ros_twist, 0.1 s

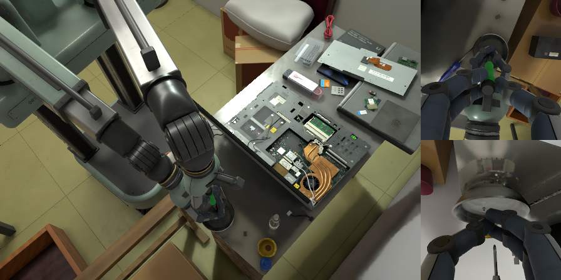R 681 -124 36, 70 10 -71, -15 99 -1, 0, tips 0 -4 144, 12 2 146, -12 3 146. L 673 -124 179, 3 -1 -100, 23 -97 1, 7, tips 0 12 146, 12 -11 146, -12 -13 146. Camera 864 -259 828, -36 32 -87, 78 62 -10

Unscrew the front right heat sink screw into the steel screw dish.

right_twist: {linear: {x: 0.000, y: 0.000, z: 0.000}, angular: {x: 0.00, y: 0.00, z: 0.00}}
right_gripper: {position: 0.000}
right_thumb: {thumb_x: 0.000, thumb_y: -0.007, thumb_z: 0.010}
right_index: {index_x: 0.000, index_y: 0.000, index_z: 0.000}
right_middle: {middle_x: 0.000, middle_y: 0.000, middle_z: 0.000}
left_twist: {linear: {x: 0.008, y: 0.005, z: 0.041}, angular: {x: 0.00, y: 0.00, z: 0.00}}
left_gripper: {position: 0.000}
left_thumb: {thumb_x: 0.000, thumb_y: 0.000, thumb_z: 0.000}
left_index: {index_x: 0.000, index_y: 0.000, index_z: 0.000}
left_middle: {middle_x: 0.000, middle_y: 0.000, middle_z: 0.000}
